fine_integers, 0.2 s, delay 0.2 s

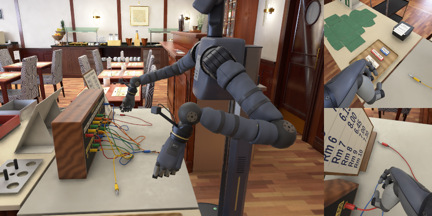R 559 -380 106, 47 55 -69, -4 -77 -64, 11, tips 18 29 107, 17 66 108, 6 43 74, -10 40 66, -21 39 60. L 301 446 188, 26 -50 -82, -31 -85 42, 11, tips 18 -29 107, 18 -66 107, 6 -43 74, -10 -41 66, -21 -39 60. Camera 294 1161 635, -1 -95 -31, -100 0 1
55877,-37964,10575,-24013,2591,-5770,1106,1765,2857,10658,1733,6604,10782,626,4322,7400,-1002,4003,6556,-2106,3909,5951,30112,44600,18845,25889,-3259,4646,1093,1751,-2858,10654,1753,-6580,10738,641,-4323,7422,-967,-4057,6561,-2141,-3884,5956

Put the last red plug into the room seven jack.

54816,-47297,8977,-26719,2668,-6908,1155,1765,2851,10658,1724,6587,10733,623,4333,7422,-1011,4003,6571,-2070,3912,5952,30155,44585,18840,25891,-3272,4640,1105,1756,-2865,10654,1763,-6489,10727,640,-4330,7440,-970,-4062,6567,-2122,-3880,5960
